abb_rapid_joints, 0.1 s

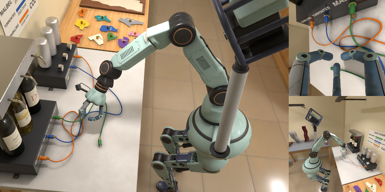R joints -19 25 103 63 31 75, 497 312 869, 21 61 -76, -26 -72 -65, 22, tips 0 -19 133, 17 9 133, -17 9 132. Torso joints 161. Base. Camera 122 913 1831, 13 -65 -75, -94 -33 12
MoveAbsJ [-19.0,24.6,102.7,62.6,31.2,75.4], vmax, fine, tool0;
g_MoveTo 22.3;
Set_thumb [0.0,-19.0,132.7];
Set_index [16.8,9.2,132.6];
Set_middle [-16.8,9.3,132.3];
Set_torso [160.9];
Set_base [0.0,0.0,0.0];

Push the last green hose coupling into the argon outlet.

MoveAbsJ [-18.0,25.8,100.6,58.5,38.1,71.7], vmax, fine, tool0;
g_MoveTo 22.4;
Set_thumb [0.0,-18.9,132.8];
Set_index [17.0,9.8,132.7];
Set_middle [-16.7,10.0,132.4];
Set_base [0.3,0.1,0.0];
